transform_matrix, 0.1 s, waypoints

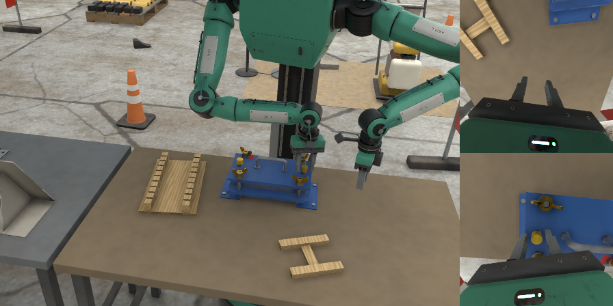R 282 172 973, 0 0 -100, 50 -87 0, 38. L 365 381 1031, 0 0 -100, -100 2 0, 38. Base. Camera 1626 506 1879, -77 -36 -53, -43 90 1
right matrix: 0.868 0.496 -0.001 0.282 0.496 -0.868 0.002 0.172 0.000 -0.002 -1.000 0.973; gripper: 0.038
left matrix: -0.022 -1.000 0.004 0.365 -1.000 0.022 0.002 0.381 -0.002 -0.004 -1.000 1.031; gripper: 0.038
base: 0.000 0.000 0.000

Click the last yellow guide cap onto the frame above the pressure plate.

right matrix: 0.865 0.501 0.011 0.282 0.501 -0.866 0.004 0.173 0.011 0.002 -1.000 0.985
left matrix: -0.030 -1.000 -0.002 0.365 -1.000 0.030 0.004 0.380 -0.004 0.002 -1.000 1.031
base: -0.001 0.000 0.000
